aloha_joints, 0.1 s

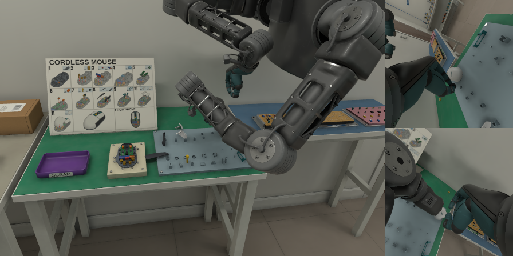R joints 94 4 -106 130 105 -105 -143, 197 -52 212, -1 1 -100, -1 -100 -1, 5, tips 17 33 106, 18 62 108, 6 43 74, -10 40 66. L joints 31 12 -66 101 78 -91 -118, 243 -113 85, -2 -50 -87, 100 -4 0, 0, tips 15 -36 124, 16 -56 126, 7 -44 69, -10 -41 61. Torso joints 422. Base. Camera 522 780 587, -20 -84 -50, -98 20 5
[0.538, 0.209, -1.150, 1.769, 1.368, -1.583, -2.053, 0.00, 0.015, -0.036, 0.124, 0.016, -0.056, 0.126, 0.007, -0.044, 0.069, -0.010, -0.041, 0.061, 1.640, 0.063, -1.845, 2.265, 1.834, -1.834, -2.492, 0.05, 0.017, 0.033, 0.106, 0.018, 0.062, 0.108, 0.006, 0.043, 0.074, -0.010, 0.040, 0.066, 0.422, 0.000, 0.000, 0.000]

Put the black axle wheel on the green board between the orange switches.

[0.540, 0.210, -1.148, 1.764, 1.372, -1.585, -2.058, 0.01, 0.016, -0.042, 0.123, 0.017, -0.050, 0.124, 0.007, -0.044, 0.069, -0.010, -0.041, 0.061, 1.641, 0.064, -1.845, 2.262, 1.833, -1.836, -2.497, 0.05, 0.017, 0.033, 0.106, 0.018, 0.062, 0.108, 0.006, 0.044, 0.074, -0.010, 0.040, 0.065, 0.422, 0.033, -0.001, 0.000]
